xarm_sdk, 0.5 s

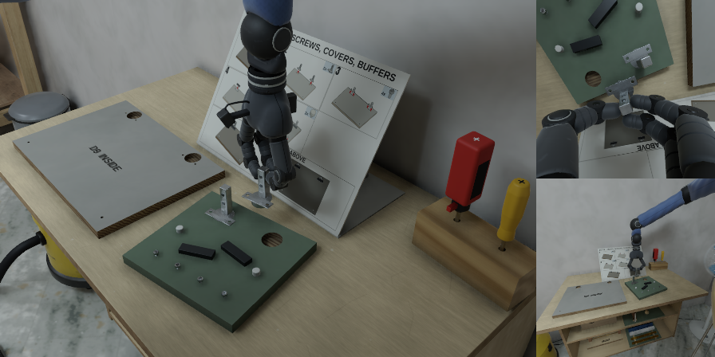R 670 -319 90, 0 0 -100, 71 70 0, 5, tips 0 -17 159, 15 15 161, -15 6 158. Base. Camera -70 -589 662, 76 28 -59, 33 -94 -1
arm.set_servo_cartesian([670.0, -318.6, 90.0, -179.9, -0.2, 134.7])
arm.set_gripper_position(26)
arm.move_thumb(0.0, -16.6, 158.6)
arm.move_index(15.2, 15.2, 160.7)
arm.move_middle(-15.2, 6.0, 158.0)
base.move(0.0, 0.0, 0.0)

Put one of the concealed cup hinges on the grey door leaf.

arm.set_servo_cartesian([753.9, -228.8, 95.2, -180.1, 0.1, 129.8])
arm.set_gripper_position(0)
arm.move_thumb(0.0, -11.7, 155.6)
arm.move_index(15.2, 8.0, 157.3)
arm.move_middle(-15.2, 5.8, 158.1)
base.move(-0.1, 0.1, 0.0)
